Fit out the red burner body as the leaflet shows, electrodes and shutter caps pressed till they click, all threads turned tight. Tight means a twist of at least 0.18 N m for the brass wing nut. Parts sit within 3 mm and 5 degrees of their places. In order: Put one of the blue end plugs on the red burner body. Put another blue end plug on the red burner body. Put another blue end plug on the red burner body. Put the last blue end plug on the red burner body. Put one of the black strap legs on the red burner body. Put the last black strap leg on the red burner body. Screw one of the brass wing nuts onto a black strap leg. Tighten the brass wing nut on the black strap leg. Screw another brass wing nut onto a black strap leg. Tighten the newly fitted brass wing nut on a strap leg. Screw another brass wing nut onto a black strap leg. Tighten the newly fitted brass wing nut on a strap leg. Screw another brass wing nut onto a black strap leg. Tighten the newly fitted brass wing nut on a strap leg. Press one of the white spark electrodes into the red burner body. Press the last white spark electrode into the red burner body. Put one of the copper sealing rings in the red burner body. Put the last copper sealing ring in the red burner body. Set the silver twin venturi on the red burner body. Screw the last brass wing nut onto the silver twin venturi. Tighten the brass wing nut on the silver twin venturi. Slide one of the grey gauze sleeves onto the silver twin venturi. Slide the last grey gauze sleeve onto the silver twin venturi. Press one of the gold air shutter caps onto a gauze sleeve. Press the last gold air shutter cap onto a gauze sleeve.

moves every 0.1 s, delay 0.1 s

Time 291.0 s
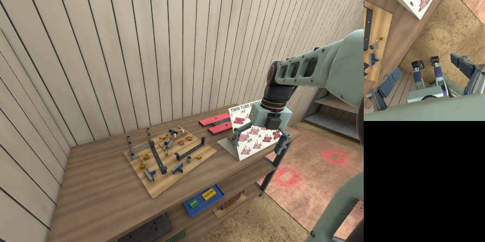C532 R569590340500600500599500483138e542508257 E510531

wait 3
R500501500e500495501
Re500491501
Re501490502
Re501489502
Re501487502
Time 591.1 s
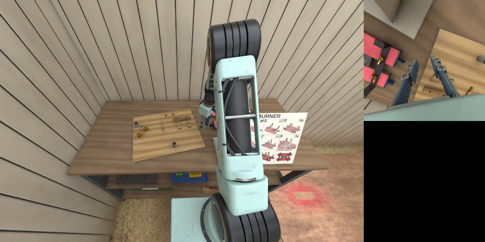C549 R533659376500600500433500426038e523525317 E498548

R452502474499486501500
R451501475499486501500
R453501475500487500500
R454502475500487500500
R456502476499488500500
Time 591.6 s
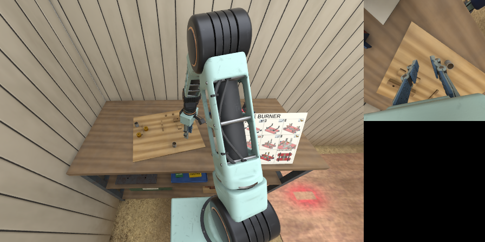C549 R503660361500600500457500410038e511520308 E498548

R462501481499489500500
R473501486500492501500
R484500491500496501500
R493500496
hold
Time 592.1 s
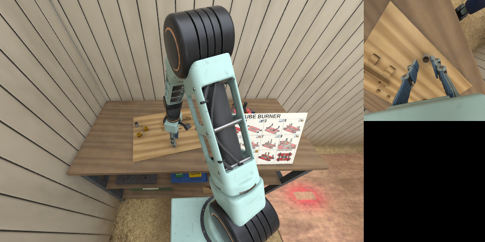C549 R488661352500600500471500404038e505519304 E498548

R500500500
hold
R500501500
R500509500
R500516500
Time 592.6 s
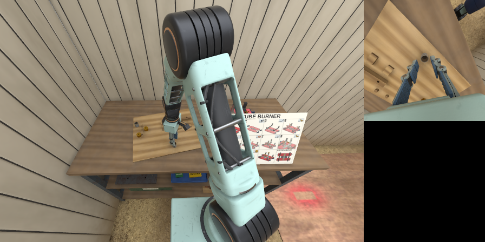C549 R488661352500600500470500404038e505519304 E498548

R500519500
R500518499
R500515500
R500514500
R500510500
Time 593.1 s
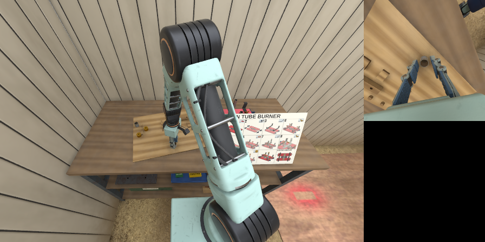C549 R488670352500600500470500405038e503524310 E498548

R500506500
hold
hold
R500500500500499500484
hold
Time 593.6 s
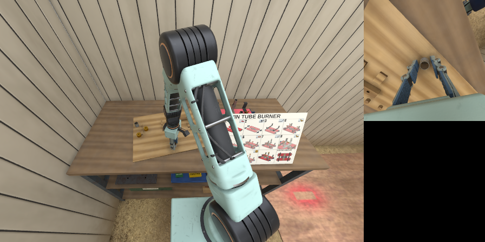C549 R488673352500600500470500404038e502526312 E498548

hold
hold
hold
R500500500500501500495
hold
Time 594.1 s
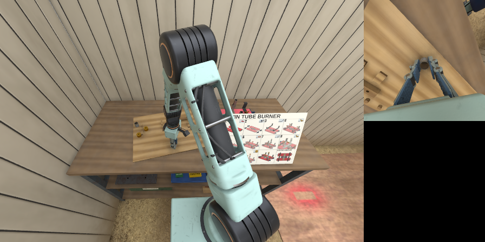C549 R488673352500600500471500404025e502526312 E498548

hold
R500493500
R501485500
R508477504500501500500
R517473510500503500500
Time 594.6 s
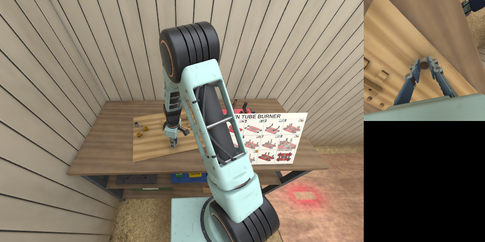C549 R488669352500600500470500405025e504523308 E498548

R528472516500505500500
R537472522500507500500
R540473524499508500500e526491498
R541473524499508500500
R541473524500508500500
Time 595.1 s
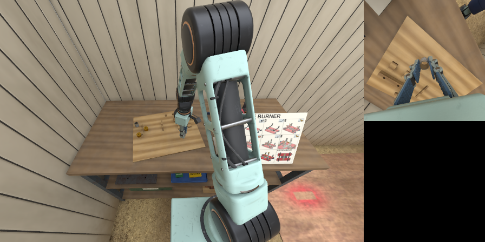C549 R506653363499600500459499409025e516517305 E498548

R540473523500508500500
R540473524500508499500
R541474524500508499500
R542476522500509500500
R543479520500509500500
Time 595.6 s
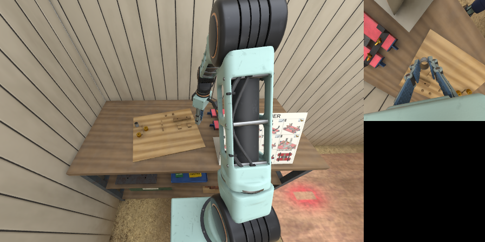C549 R527639375499600500447499415025e524515306 E498548

R545482518501509500500
R547486516501509500500
R548491513500509499500
R551495512500510499500
R551499510500510500500
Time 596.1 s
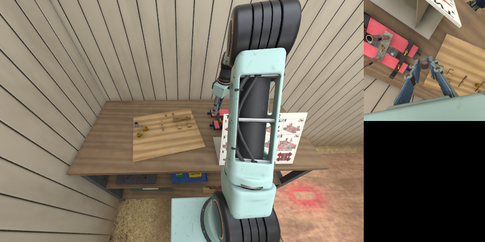C549 R552630384499600500433499426025e532518310 E498548

R554501507500510500500
R555503506501510500500
R553503507501510499500
R549502506501510499500
R543502505500509499500
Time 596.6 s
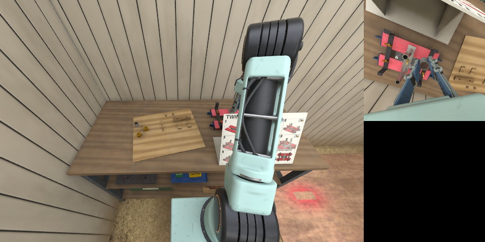C549 R581631388499600500420499440025e544526317 E498548

R532501504500506499500
R519501503501504500500
R508500501
hold
hold
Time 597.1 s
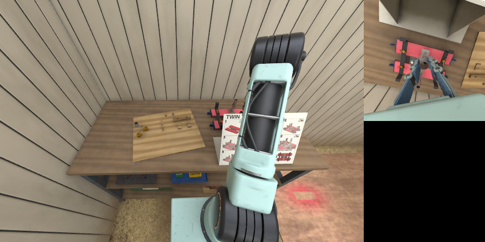C549 R596632390499600500414499449025e551531321 E498548

hold
R499503501501500498500
R497507503502500496500
R493511506504500493500
R492515508505500490500
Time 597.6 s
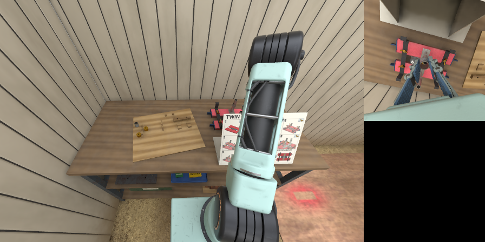C549 R595634391503600503414504449025e548530321 E498548

R493515506504500492500
R495512504503500495500e493498500
R499508502
R501505500
R502504501
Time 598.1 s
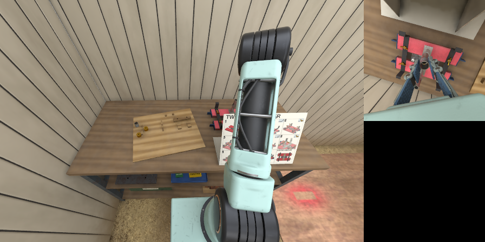C549 R593640394514599508415516450025e543529321 E498548

R502502502
R502501501498500503500
R503502501496500506500
R503503502496500508500
R503502502496500507500
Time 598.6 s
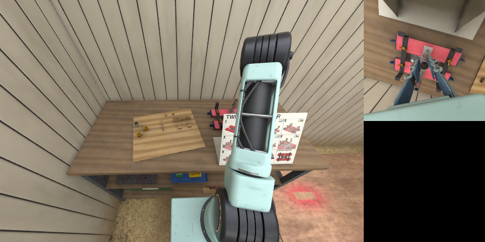C549 R594641394509600505414510450025e547533323 E498548

R502501501498500504500
R502501501499500502500
hold
hold
R501503500
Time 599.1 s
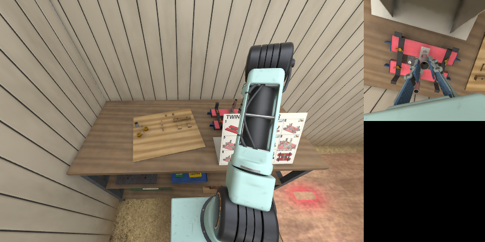C549 R594642395500600500414500449025e552537325 E498548

R501507500
R500513500
R500518500
R500520500
R500519500
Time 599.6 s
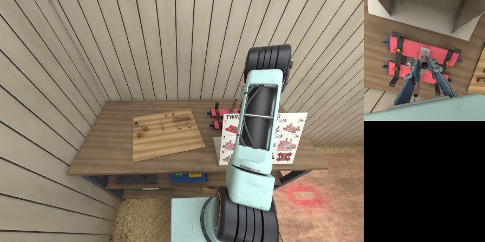C549 R594648394500600500414500449025e553540327 E498548

R499513500
R499507500
R500503500
hold
hold
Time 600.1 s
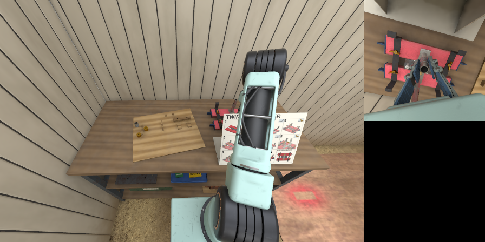C549 R594653395501600501414501449025e553542328 E498548

R500500500500500500511
hold
hold
hold
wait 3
R500496500
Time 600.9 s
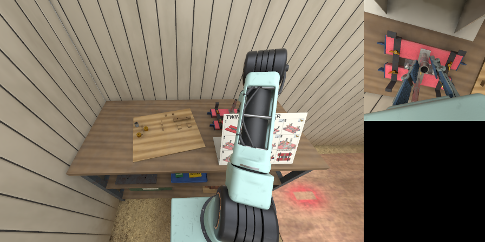C549 R594653394501600501414501449036e553542328 E498548

R500491500
R500483500
R500476500
R498471500
R495472500500498500500
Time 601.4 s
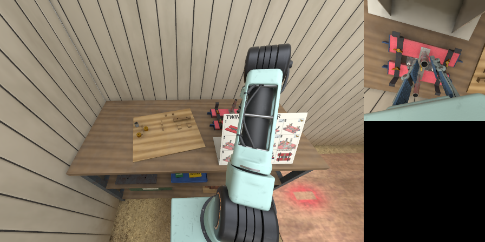C549 R594644394501600501414501449036e552538326 E498548

R486478500500494500500
R475486499500491500497
R463495500501486499500
R454502500502482499500
R449506499502481499500
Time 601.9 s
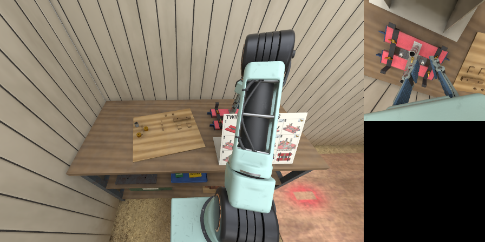C549 R578637394501600503427503432033e543529320 E498548

R447507499502480499500
R446507499502480498500
R447508499502480498500
R447507500502480498500
R447508500502479498500
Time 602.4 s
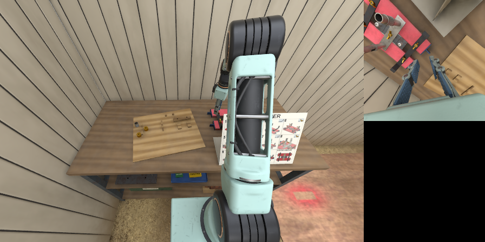C549 R551640394503600508454508411033e534524316 E498548

R446507500502479498500
R446507499502480498500e484499497
R445508499502480497500
R446508499501480497500
R445508499501479497500
